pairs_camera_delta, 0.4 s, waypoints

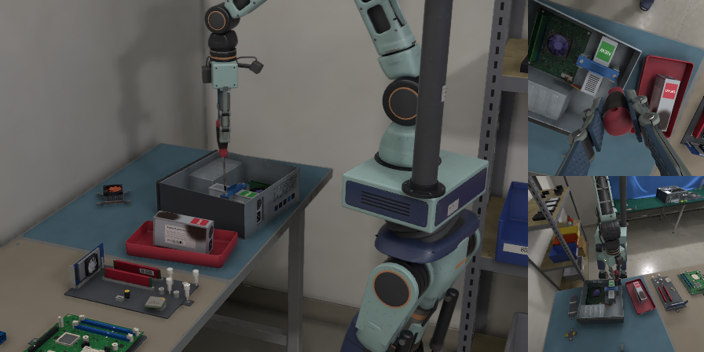R -98 -110 2033, -1 92 38, 15 38 -91, 29. Base. Camera 945, 0 -92 -38

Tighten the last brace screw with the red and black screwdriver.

position x=+1 y=+1 z=-3 rotation rx=+0.3 ry=-48.7 rz=-20.2 grip=-9 | base forward=+0 left=+0 turn_left=+0.0
